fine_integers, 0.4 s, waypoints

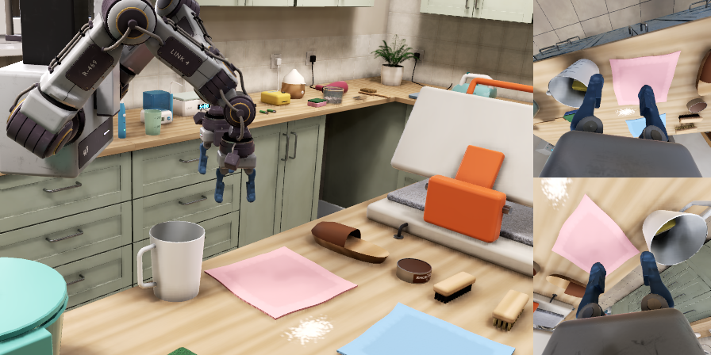R 393 -123 234, 0 1 -100, -97 -22 0, 50. L 339 46 238, 0 -1 -100, 94 34 0, 50. Base. Camera 461 -1328 671, 0 95 -31, 100 2 6
39322,-12313,23419,-24542,19563,68,4969,33877,4555,23783,18057,25670,-71,5000,0,0,0

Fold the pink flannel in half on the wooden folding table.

39959,-12413,23794,-25681,18131,30,4969,33877,4552,23787,18057,25670,-78,5000,12,16,-1
